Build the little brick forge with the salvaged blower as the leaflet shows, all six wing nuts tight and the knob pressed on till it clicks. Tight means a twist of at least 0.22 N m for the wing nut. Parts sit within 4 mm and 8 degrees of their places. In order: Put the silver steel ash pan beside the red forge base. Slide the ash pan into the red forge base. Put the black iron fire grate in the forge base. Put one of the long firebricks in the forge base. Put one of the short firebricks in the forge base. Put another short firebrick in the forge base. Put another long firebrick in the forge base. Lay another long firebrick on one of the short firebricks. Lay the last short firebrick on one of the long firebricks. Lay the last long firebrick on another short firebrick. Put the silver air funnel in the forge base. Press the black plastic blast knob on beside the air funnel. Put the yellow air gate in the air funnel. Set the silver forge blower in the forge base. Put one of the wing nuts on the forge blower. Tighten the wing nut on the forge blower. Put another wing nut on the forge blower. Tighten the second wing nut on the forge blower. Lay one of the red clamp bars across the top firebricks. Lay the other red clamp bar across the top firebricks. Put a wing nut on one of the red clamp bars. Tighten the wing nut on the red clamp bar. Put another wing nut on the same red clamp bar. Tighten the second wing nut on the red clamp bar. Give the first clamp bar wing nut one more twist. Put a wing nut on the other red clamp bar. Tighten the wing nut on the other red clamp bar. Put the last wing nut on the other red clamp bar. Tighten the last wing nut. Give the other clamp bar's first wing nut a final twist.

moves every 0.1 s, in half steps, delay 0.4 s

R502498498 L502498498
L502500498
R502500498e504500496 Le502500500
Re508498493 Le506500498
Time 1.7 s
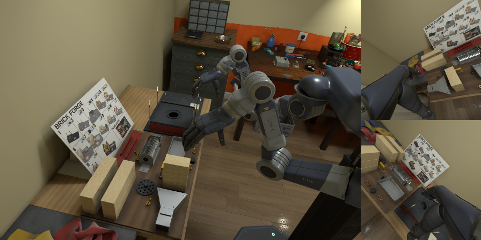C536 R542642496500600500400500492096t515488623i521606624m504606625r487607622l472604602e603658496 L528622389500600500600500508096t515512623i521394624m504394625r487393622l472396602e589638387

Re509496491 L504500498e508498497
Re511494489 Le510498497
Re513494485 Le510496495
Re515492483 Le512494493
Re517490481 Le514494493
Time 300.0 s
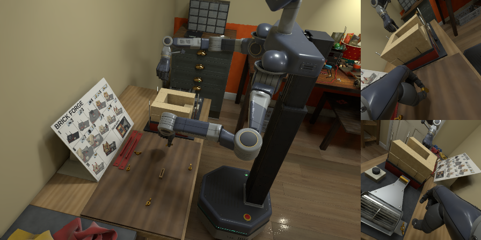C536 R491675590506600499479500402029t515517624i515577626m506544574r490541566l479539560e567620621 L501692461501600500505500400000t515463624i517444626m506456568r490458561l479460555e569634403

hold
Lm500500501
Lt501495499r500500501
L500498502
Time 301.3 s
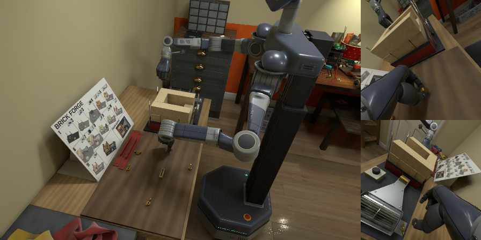C536 R491675590506600499479500402029t515517624i515577626m506544574r490541566l479539560e567620621 L501699461500600500505500400000t516464625i516445626m506456568r490458560l478460554e569638405

hold
hold
hold
Lt500496499i500504499
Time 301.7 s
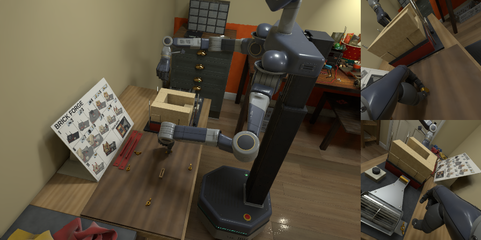C536 R491675590506600499479500402029t515517624i515577626m506544574r490541566l479539560e567620621 L501702461500600500505500400000t516464625i516445626m506456568r490458560l478460554e569639406

Lt500499500i500501500
Lt500501500i500499500
Lt500502500i500498500
Lt500503500i500496500
Lt500504500i499495500
Lt500511499i499486499m500500502r500500502l500500502
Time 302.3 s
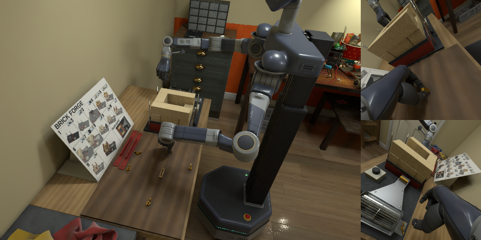C536 R491675590506600499479500402029t515517624i515577626m506544574r490541566l479539560e567620621 L501702461500600500505500400000t516464625i516444626m506456568r490458560l478460554e569639406

Lt500511500i499483499m500501504l500500503
Li500489500r500500502
Li500497500m500501503r500500502
Lm500500503r500500502l500500502
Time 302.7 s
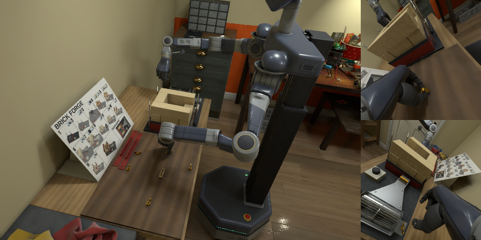C536 R491675590506600499479500402029t515517624i515577626m506544574r490541566l479539560e567620621 L501702461500600500505500400004t515467625i516441626m506456568r490458560l478460554e569639406

Lr500500502
Ll501500501
Lr500501501
Ll501501501
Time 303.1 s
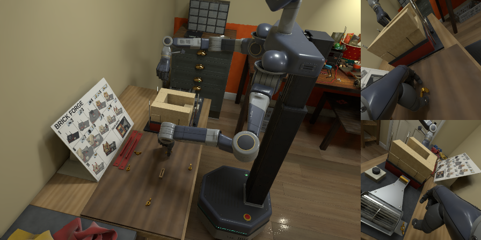C536 R491675590506600499479500402029t515517624i515577626m506544574r490541566l479539560e567620621 L501702461500600500505500400021t515478625i515427625m506457572r490458563l478460557e569639406

L502496502r500501501
L502484500
L504474496
L505478484
L506488474
L504496474e506492494
L505502480e502494496
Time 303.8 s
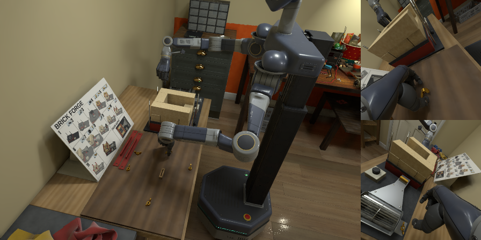C536 R491675590506600499479500402029t515517624i515577626m506544574r490541566l479539560e567620621 L501700461500600500505500400021t515478625i515428625m506457574r490460566l479461560e569639406

L503502490
L502500496
hold
hold
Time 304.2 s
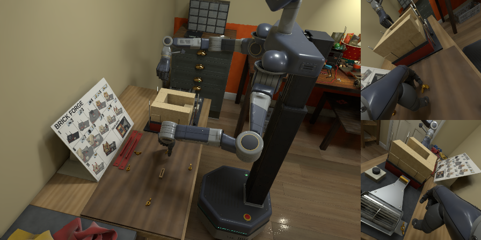C536 R491675590506600499479500402029t515517624i515577626m506544574r490541566l479539560e567620621 L502697457500600500505500400021t515478625i515428625m506457574r490460566l479461560e571637404

L502500500
L502502500
L502502500
L502502500
L502502504
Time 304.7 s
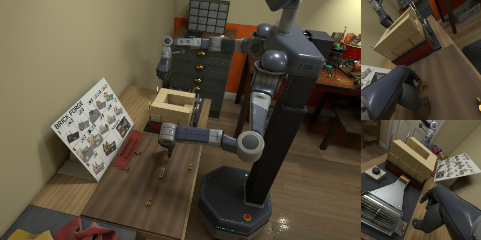C536 R491675590506600499479500402029t515517624i515577626m506544574r490541566l479539560e567620621 L502698455500600500505500400021t515478625i515428625m506457574r490460566l479461560e572637404

L502500506
L501500508
L501500510i499500501
L503500512
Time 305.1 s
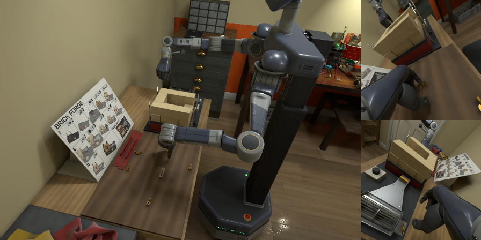C536 R491675590506600499479500402029t515517624i515577626m506544574r490541566l479539560e567620621 L502698455500600500505500400021t515478625i515428625m506457574r490460566l479461560e572637404

L503500512
L501500510
L501498510
L503496508
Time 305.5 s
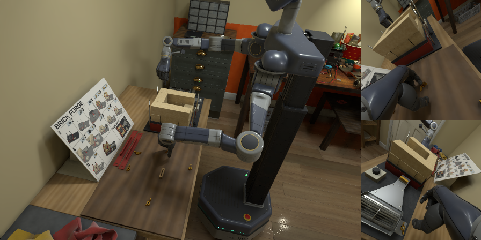C536 R491675590506600499479500402029t515517624i515577626m506544574r490541566l479539560e567620621 L502698457500600500505500400021t515478625i515428625m506457574r490460566l479461560e571638404

L503496508
L502494506
L502490506
L502486502
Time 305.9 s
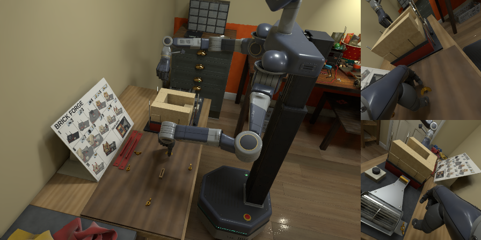C536 R491675590506600499479500402029t515517624i515577626m506544574r490541566l479539560e567620621 L502699459500600500505500400021t515478625i515428626m506457574r490460566l479461560e570638405

L502486500
L502490500
hold
hold
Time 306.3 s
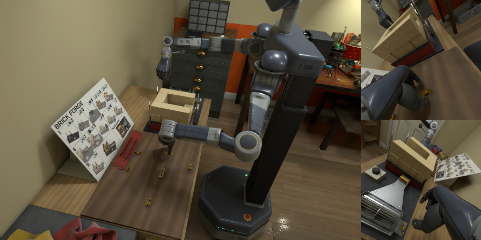C536 R491675590506600499479500402029t515517624i515577626m506544574r490541566l479539560e567620621 L502697460500600500505500400021t515478625i515428626m506457574r490460566l479461560e570638405

hold
L505500482
L506500464e509492491
L504502464
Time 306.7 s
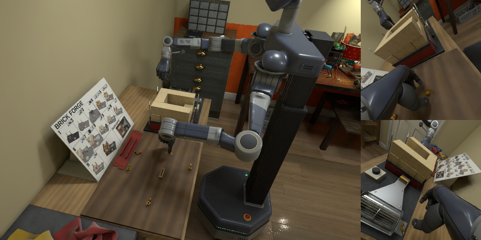C536 R491675590506600499479500402029t515517624i515577626m506544574r490541566l479539560e567620621 L502696460500600500505500400021t515478625i515428626m506457574r490460566l479461560e570637404

L502504472
L501506486
L502508496
L502508502500500500500
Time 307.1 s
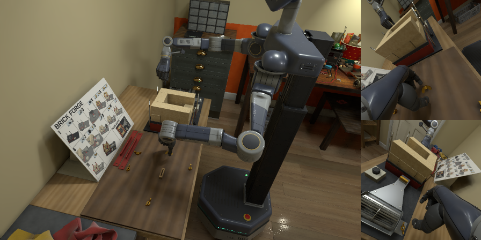C536 R491675590506600499479500402029t515517624i515577626m506544574r490541566l479539560e567620621 L502696455500600500505500400021t515478625i515428626m506457574r490460566l479461560e572637403

L502506502
L502504504
L502502506
L503502510
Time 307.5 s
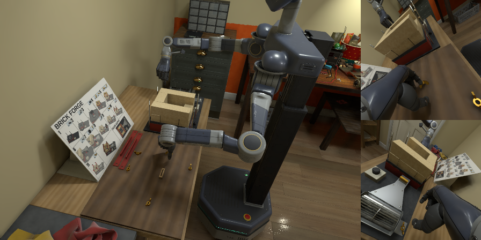C536 R491675590506600499479500402029t515517624i515577626m506544574r490541566l479539560e567620621 L502698452500600500505500400021t515478625i515428626m506457574r490460566l479461560e572637403

L503502512i501498500
L503502512
L503502510i500497500
hold
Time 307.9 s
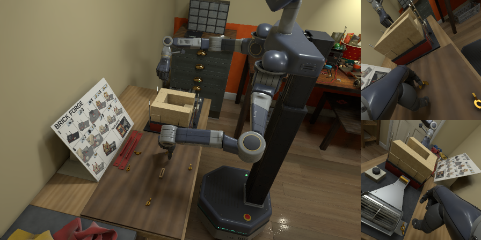C536 R491675590506600499479500402029t515517624i515577626m506544574r490541566l479539560e567620621 L502698453500600500505500400019t515478625i515431626m506457574r490460566l479461560e572637403

Li499497500
hold
hold
hold
